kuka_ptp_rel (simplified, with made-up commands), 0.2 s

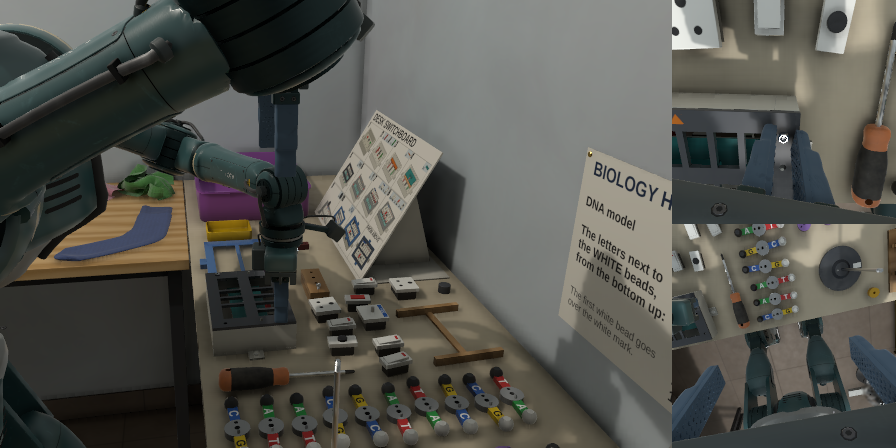R joints 120 25 -87 106 -59 97 -96, 349 -51 389, 0 0 -100, 0 -100 0, 110. L joints 52 46 -70 113 -116 92 50, 395 184 64, 0 0 -100, -20 -98 0, 15. Torso joints 409. Base. Camera 244 -726 562, 24 91 -35, 97 -24 4

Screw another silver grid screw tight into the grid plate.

L: PTP_REL {A1 -2.06, A2 -0.74, A3 2.63, A4 -0.19, A5 -0.93, A6 1.60, A7 25.11}
